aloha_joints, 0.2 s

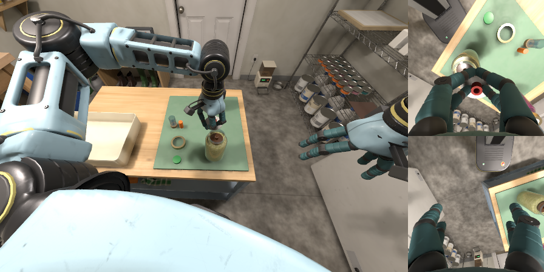R joints -12 132 29 129 -50 74 139, 347 -220 1129, 0 0 -100, 0 100 0, 112, tips 19 -66 131, 19 66 131, -19 66 131, -19 -66 131. L joints 108 39 -103 114 -79 84 130, 410 111 1043, 0 1 -100, 54 84 1, 0, tips 19 6 131, 19 -7 131, -19 -15 131, -19 18 131. Torso joints 744. Base. Head 21 57. Camera 118 24 1430, 50 19 -84, 35 -94 0
[1.878, 0.689, -1.797, 1.997, -1.375, 1.461, 2.267, 0.00, 0.019, 0.006, 0.131, 0.019, -0.007, 0.131, -0.019, -0.015, 0.131, -0.019, 0.018, 0.131, -0.204, 2.307, 0.513, 2.257, -0.865, 1.289, 2.426, 1.00, 0.019, -0.066, 0.131, 0.019, 0.066, 0.131, -0.019, 0.066, 0.131, -0.019, -0.066, 0.131, 0.744, 0.000, 0.000, 0.000, 0.359, 1.001]

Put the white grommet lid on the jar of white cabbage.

[1.853, 0.642, -1.799, 2.036, -1.392, 1.424, 2.326, 0.00, 0.019, 0.003, 0.130, 0.019, -0.004, 0.129, -0.019, -0.010, 0.129, -0.019, 0.013, 0.129, -0.204, 2.307, 0.513, 2.257, -0.865, 1.288, 2.426, 1.00, 0.019, -0.066, 0.131, 0.019, 0.066, 0.131, -0.019, 0.066, 0.131, -0.019, -0.066, 0.131, 0.744, 0.000, 0.000, 0.000, 0.359, 1.001]
